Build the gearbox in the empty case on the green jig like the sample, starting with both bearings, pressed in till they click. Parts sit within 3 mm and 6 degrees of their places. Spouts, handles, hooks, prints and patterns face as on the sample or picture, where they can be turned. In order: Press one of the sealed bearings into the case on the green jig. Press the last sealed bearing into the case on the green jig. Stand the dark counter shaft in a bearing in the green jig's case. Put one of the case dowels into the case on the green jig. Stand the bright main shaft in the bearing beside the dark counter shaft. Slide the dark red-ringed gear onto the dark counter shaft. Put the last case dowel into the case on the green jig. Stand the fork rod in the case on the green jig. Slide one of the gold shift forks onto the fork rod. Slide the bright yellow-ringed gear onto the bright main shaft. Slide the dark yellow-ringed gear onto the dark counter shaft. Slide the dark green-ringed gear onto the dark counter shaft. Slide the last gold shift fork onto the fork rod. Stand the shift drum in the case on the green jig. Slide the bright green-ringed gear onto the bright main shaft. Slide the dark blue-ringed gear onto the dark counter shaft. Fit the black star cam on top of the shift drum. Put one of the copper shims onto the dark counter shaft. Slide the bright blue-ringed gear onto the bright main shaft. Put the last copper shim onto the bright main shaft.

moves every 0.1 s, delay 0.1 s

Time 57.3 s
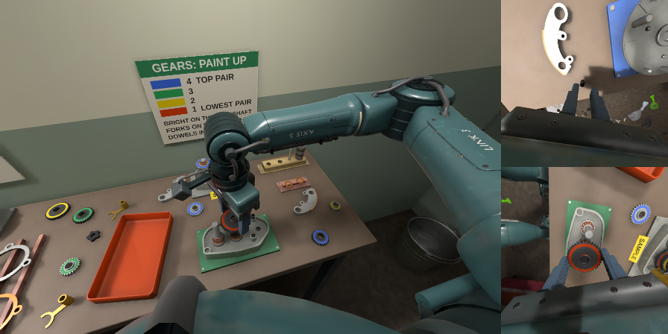C544 R492599314500600500438500579059e565541326 L311614247499600499598500479022e368540202

R500515500 L496513500501500499500
R500521500 L497516500
R500523500 L498514500
R500522499 L500508500
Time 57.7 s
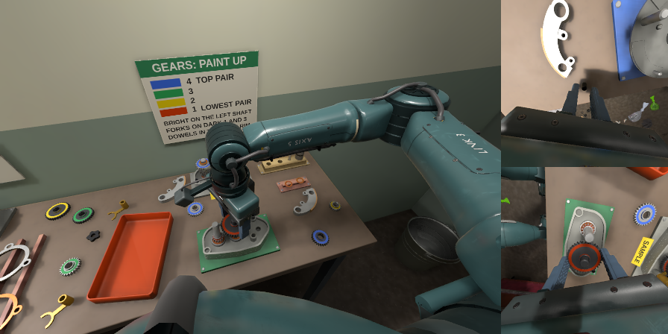C544 R492607314500600500438500579059e565545326 L310620247501600500598499479022e367541206

R500517499
R500509500
L500500500
R500500500
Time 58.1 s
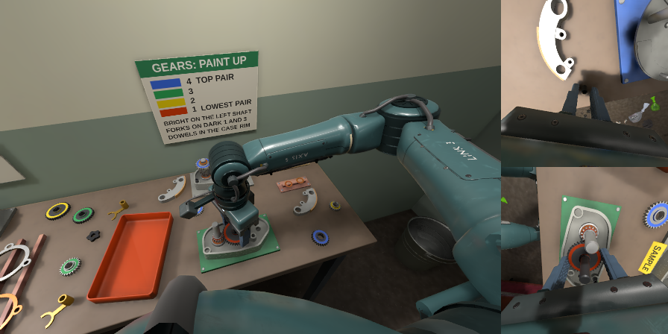C544 R492613314500600500438500579059e565548326 L310621247500600500598500479022e367541206

hold
R500501500500500500510 L500500500500500500478
R500501500500500500505
hold
hold
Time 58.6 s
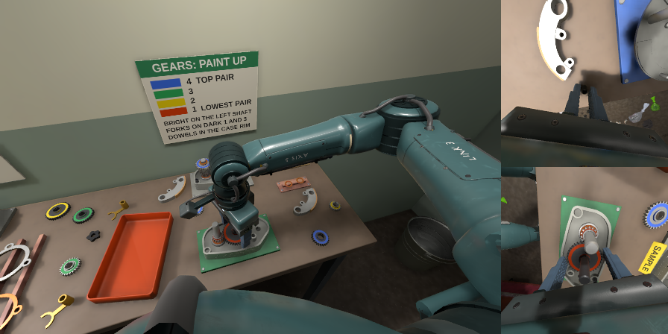C544 R492613314500600500438500579064e565548326 L310621247500600500598500479012e367541206

hold
hold
R500498500 L500499500
R500493500 L500491500
R501487502 L502481500
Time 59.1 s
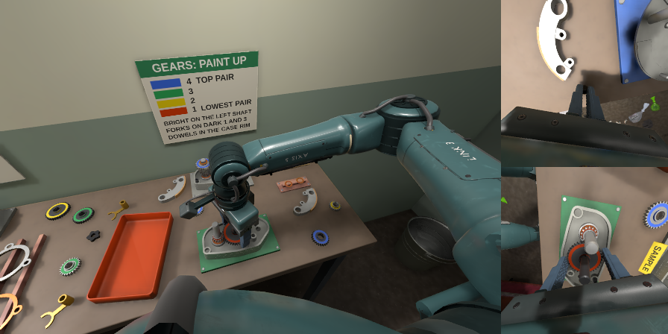C544 R492612314500600500438500579064e565547326 L310620247500600500598500479009e367541205

R507485511501499499500 L511469503
R514485522502498498500 L522461507
R522487534502497497500 L534464511
R527488543502496497500 L543473514
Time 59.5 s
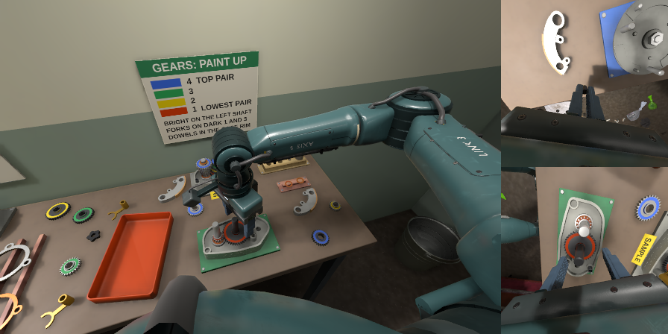C544 R496606320502600502436500577064e570543325 L316606249500600500598500479009e370539195

R529489547503496497500 L549483517499500499500
R530490548504496497500 L552490518
R529491548504496496500 L554496518e505502491
R529492547503496496500e512491496 L553500518e503503495
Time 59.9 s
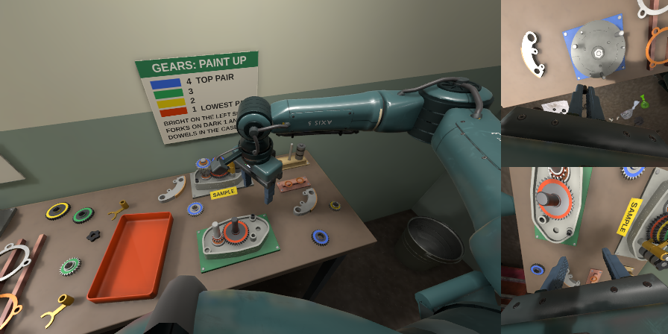C544 R509601340507600506432500573064e579539323 L338599256499600499598500479009e372539189

R529492547503496496500 L553502518e501502500
R529491548504496497500 L555503519e498500504
R528492546504496497500 L555503519e497500509
R528493545504496497500 L554503519
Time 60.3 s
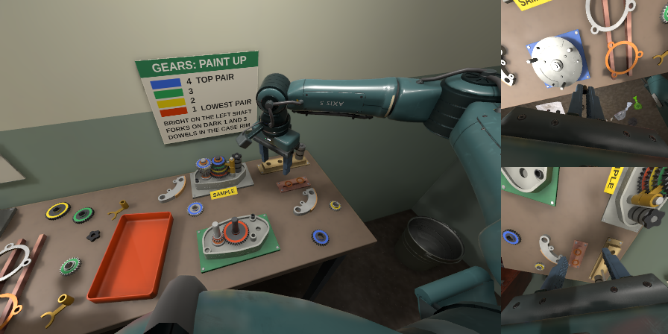C544 R522597361511599512428500569064e583536322 L361600263500600499598500479009e372539190

R527495544504496497500 L553502519
R525497541504496497500 L553502519
R519500533503497498500 L554503519
R512502521502498498500 L554502519
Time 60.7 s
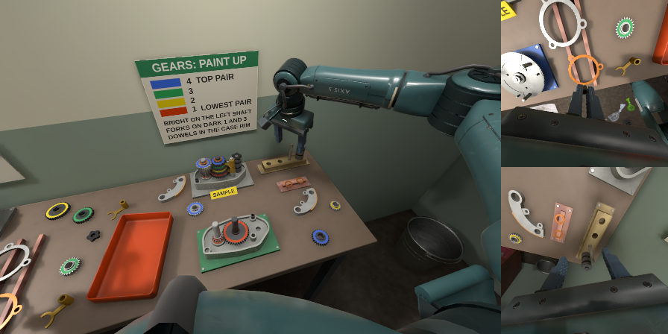C544 R534595379514597517424500565064e582536322 L384600271500600499598500479009e368539200

R506503510 L554502518
L553502518
Re500500499 L553502519e497497551
L553502518e501497555
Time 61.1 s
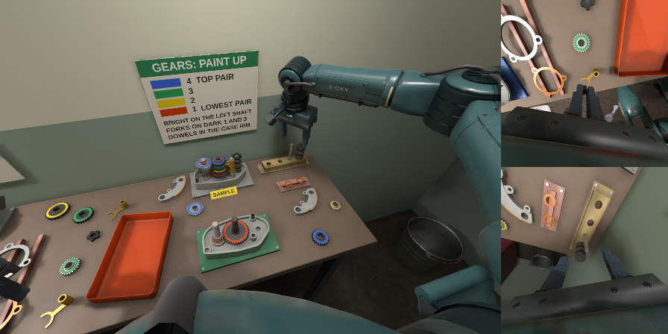C544 R536596383516597518423500564064e582536322 L405601278500600499598500479009e366539214

L553501518e505498558
L554502518e512499561
L554501519
R500500500 L554502518
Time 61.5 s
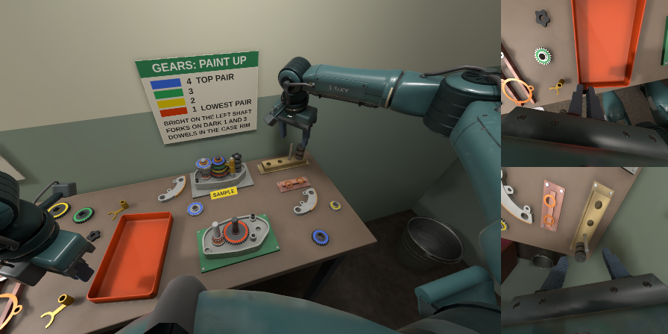C544 R536596383516597518423500564064e582536322 L430602286500600499598500479009e371538246

L554502518
L552502518
L551503517e536502548
L550505516e539503543
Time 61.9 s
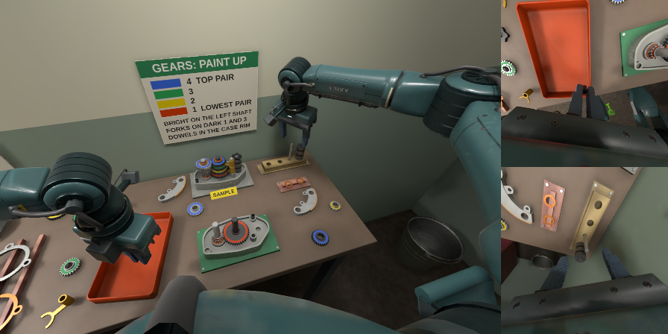C544 R536596383516597518423500564064e582536322 L453603294500600499598500479009e386540270

L548508516e541506538
L544511514e539508531
L532513510
L519512507
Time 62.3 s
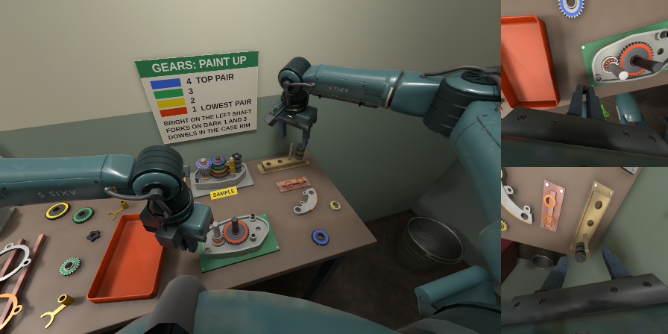C544 R536596383516597518423500564064e582536322 L473607300500600499598500479009e402543284

L507508503
hold
L500500500
hold
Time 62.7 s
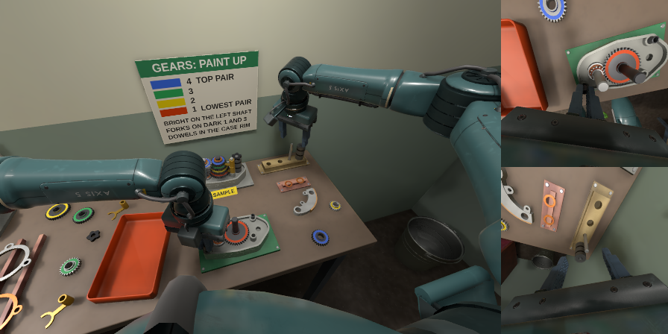C544 R536596383516597518423500564064e582536322 L477610301500600499598500479009e404544285

L500500500
L500502500
L500504499
L500505499
L500505500
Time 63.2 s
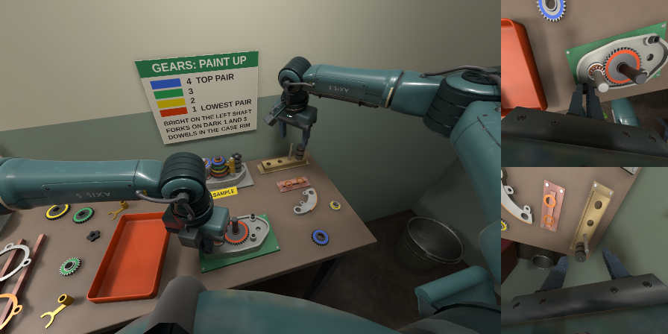C544 R536596383516597518423500564064e582536322 L477611301500600499598500479009e404545285

L500505500
L500500500
hold
hold
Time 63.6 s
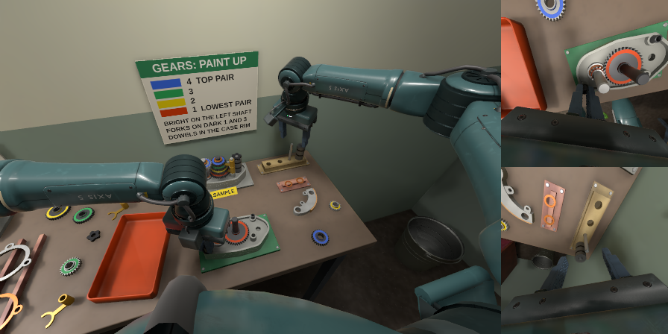C544 R536596383516597518423500564064e582536322 L477611301500600499598500479009e404545285

hold
hold
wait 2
L499500501498499499500
L498500502494499497500
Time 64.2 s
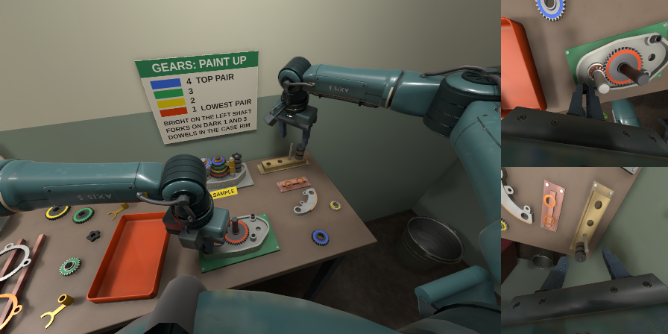C544 R536596383516597518423500564064e582536322 L476611301501600498598499480009e404545285

L498500501496500495500
L497501500503500494500
L497501499508500494500
L498501498508499500500
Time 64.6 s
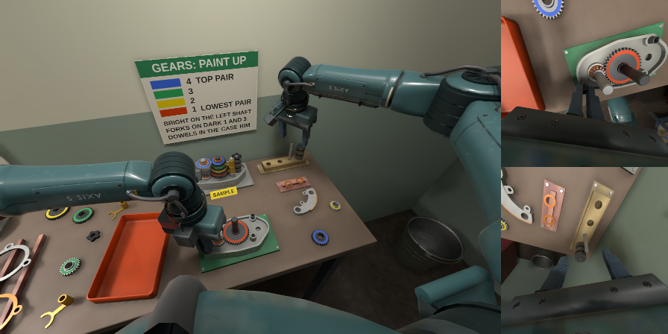C544 R536596383516597518423500564064e582536322 L476611301511599500597490480009e398547281

L499501498508499506500
L500501498507500509500
L501501499502500509500
L502501499496500510500
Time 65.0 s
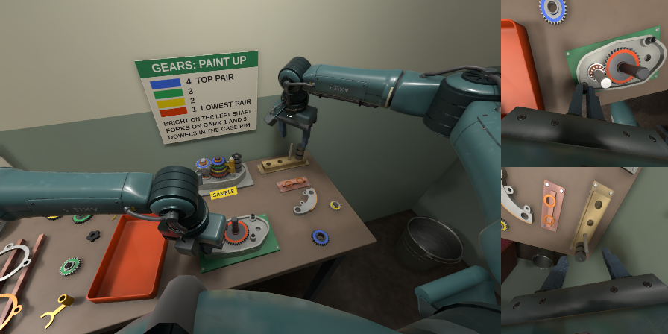C544 R536596383516597518423500564064e582536322 L476611301500600509598501480009e403545284

L502501500493499510500
L502501501492500504500
L501501502490500499500
L500500502490500496500
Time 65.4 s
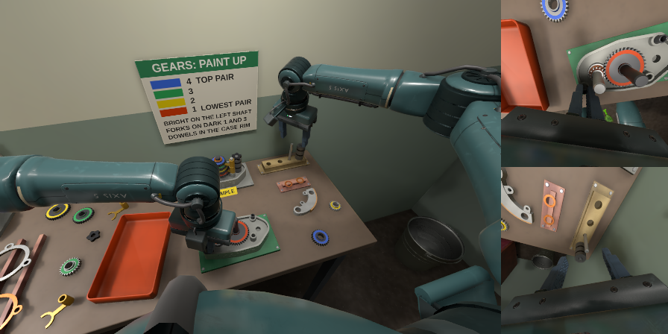C544 R536596383516597518423500564064e582536322 L477612301492600499598508479009e408544287

L499500502494499493500
L498500502499499490500
L497500501502500490500
L497500500505500494500
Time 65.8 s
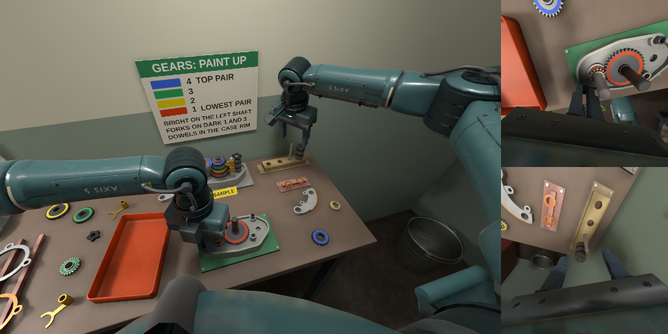C544 R536596383516597518423500564064e582536322 L477612301504600491598495480009e404547285

L497500499509500499500
L498501499509499502500
L499501499503499506500
L500502500498500507500
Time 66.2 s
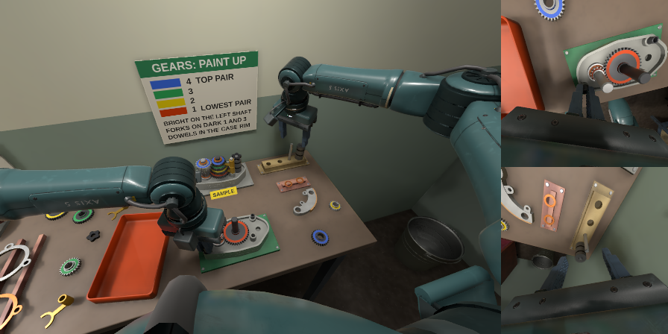C544 R536596383516597518423500564064e582536322 L476612301506600501598494480009e400547282

L500504500
L500506500
L499508500
L500500500
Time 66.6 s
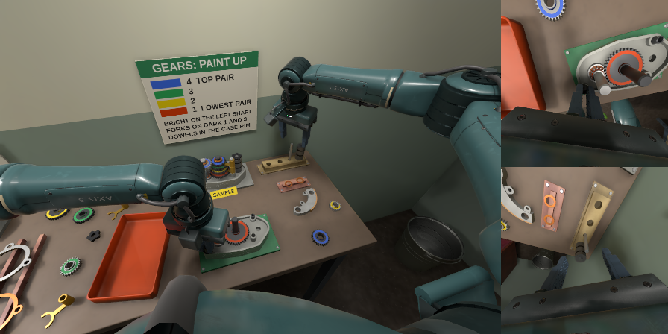C544 R536596383516597518423500564064e582536322 L477612301501600499598499480009e404547285

hold
hold
hold
hold
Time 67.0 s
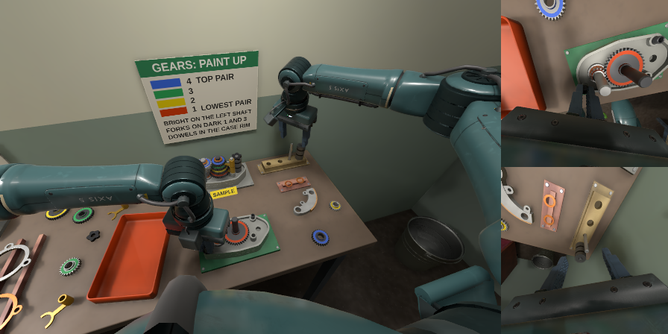C544 R536596383516597518423500564064e582536322 L477612301501600499598499480009e404547284

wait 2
L500501500
L500503500
L500505500
L500508500
L500510500
L499512500
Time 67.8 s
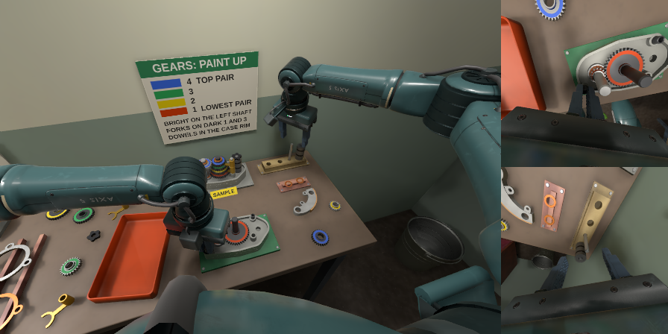C544 R536596383516597519423500564064e582536322 L477613302501600500598499480009e404547285

L499514500
L499515500
L499515500
L499517500
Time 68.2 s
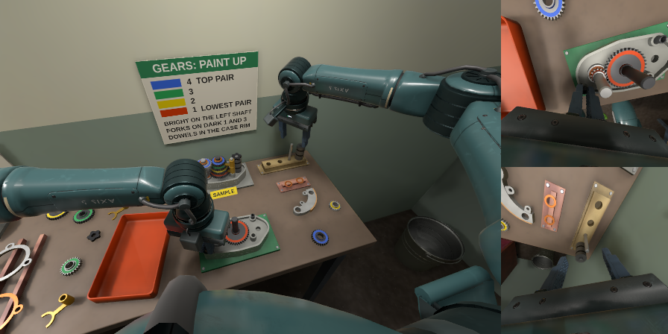C544 R536596383516597519423500564064e582537323 L477614302501600500598499480009e404548285

L499519500
L499522500
L500501501500500500500
hold
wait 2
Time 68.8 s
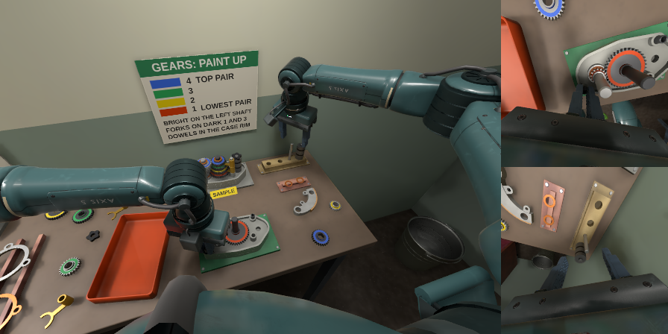C544 R536596383516597518423500564064e582536322 L477613301500600500598499480009e404548284

hold
hold
R500502501500500500460 L499501500500500500500
R500502501500500500460
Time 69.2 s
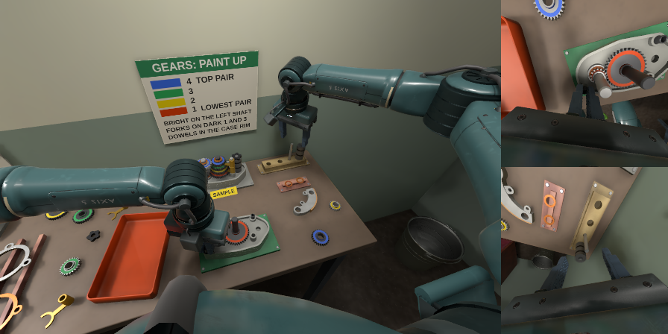C544 R536596383516597518423500564059e582536322 L477613301500600500598499480009e404548285

R500502501500500500462
R499502501
R499503501
R499503502
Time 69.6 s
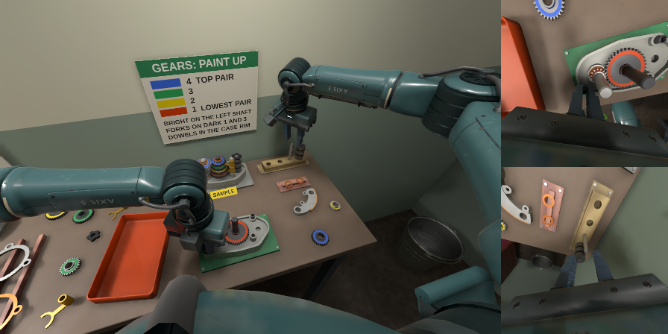C544 R536597383516597518423500564023e581537322 L477613301501600500598499480009e404548284

R500503502
R500503502
R499504502
R499507502
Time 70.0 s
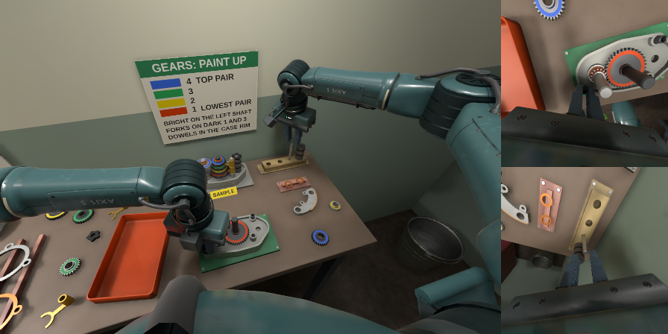C544 R535599384516597518423500564021e580537323 L477613301501600500598499480009e404548284

R500514501
R500520500
R500521500
R500517500
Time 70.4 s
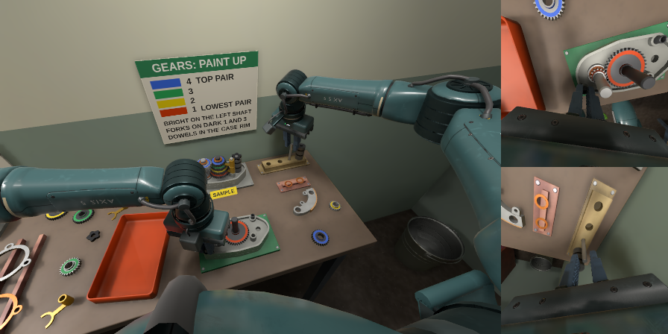C544 R535606384516597518423500564021e580541323 L477613301501600500598499480009e404548284

R499510500
hold
R500500500
hold
R500500500500500500479 L499501500500500500518
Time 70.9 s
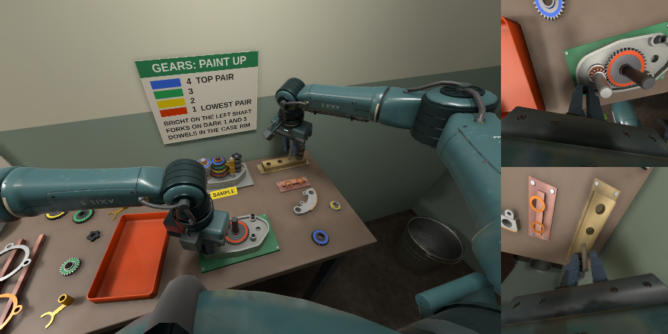C544 R535608384516597519423500564021e579542323 L477613301501600500598499480009e404548284

hold
hold
L501500500
R500499501 L501499500
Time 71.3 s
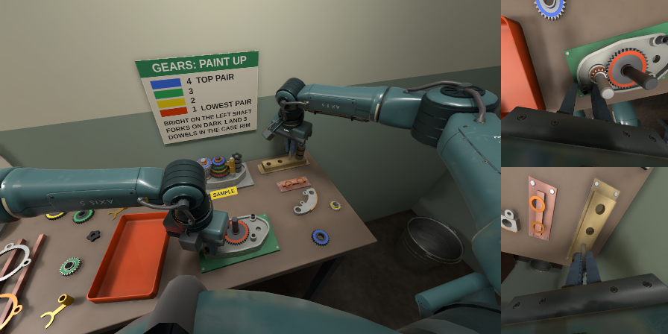C544 R535608384516597518423500564007e579542323 L476614301501600500598499480027e403548284

R500492501 L501493500
R500485500 L499486500500499500500
R499480498 L489485498500494500500
R498480494 L477488497500488500500
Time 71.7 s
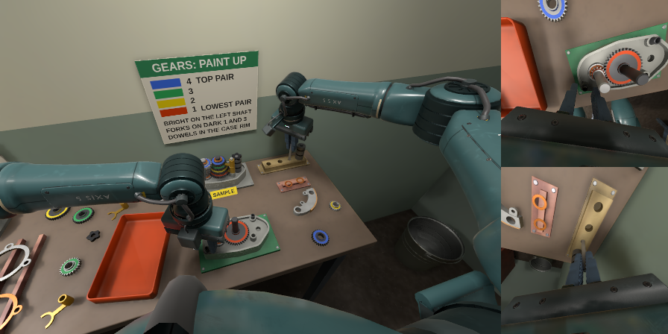C544 R535603384516597519423500564007e580540323 L474609301501600500599499483027e401546283

R494484481 L468491496500484500500
R490489466 L463493494500482500500
R486493456 L461495493500481500500
R484495451 L460496494499481500500
